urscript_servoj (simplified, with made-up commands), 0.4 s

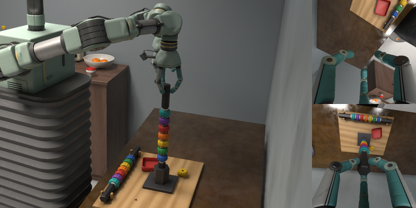R joints 113 -4 -103 58 -98 111 130, 548 61 420, 0 0 -100, 29 96 0, 24, tips 0 -20 147, 17 10 147, -18 10 147. L joints 106 58 -84 114 -136 141 -112, 433 335 407, 6 14 -99, -40 -90 -15, 57, tips 0 37 147, 32 -18 147, -32 -18 147. Torso joints 429. Base. Camera 1036 -1240 925, -35 86 -38, 92 39 5
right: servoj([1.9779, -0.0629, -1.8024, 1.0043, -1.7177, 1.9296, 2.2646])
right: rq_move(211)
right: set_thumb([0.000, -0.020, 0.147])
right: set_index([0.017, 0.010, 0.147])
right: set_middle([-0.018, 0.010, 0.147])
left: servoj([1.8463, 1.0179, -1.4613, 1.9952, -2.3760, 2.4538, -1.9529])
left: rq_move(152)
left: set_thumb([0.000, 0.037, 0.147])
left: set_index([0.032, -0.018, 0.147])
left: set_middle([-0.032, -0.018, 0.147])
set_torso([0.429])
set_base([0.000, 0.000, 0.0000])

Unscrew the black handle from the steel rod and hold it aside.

right: servoj([1.9945, -0.0672, -1.8355, 1.0067, -1.6760, 1.9027, 1.2148])
right: rq_move(244)
right: set_thumb([0.000, -0.006, 0.141])
right: set_index([0.001, 0.000, 0.138])
right: set_middle([-0.001, 0.001, 0.138])
left: rq_move(151)
left: set_middle([-0.032, -0.019, 0.147])
set_base([0.000, 0.000, 0.0003])
